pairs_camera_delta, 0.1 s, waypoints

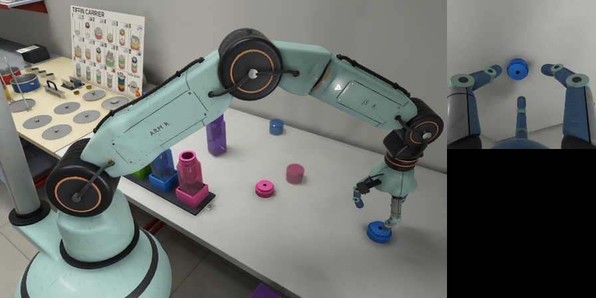R 377 149 764, 4 80 60, 9 -60 79, 76, tips 0 -46 146, 40 23 147, -40 23 147. Base. Camera 671, -5 -81 -59

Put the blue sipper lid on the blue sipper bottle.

position x=+12 y=+17 z=+7 rotation rx=-0.4 ry=-4.9 rz=-4.2 grip=-1 thumb thumb_x=+0 thumb_y=-1 thumb_z=+0 index index_x=+0 index_y=-1 index_z=-1 middle middle_x=+0 middle_y=+0 middle_z=+0 | base forward=+0 left=+0 turn_left=+0.0
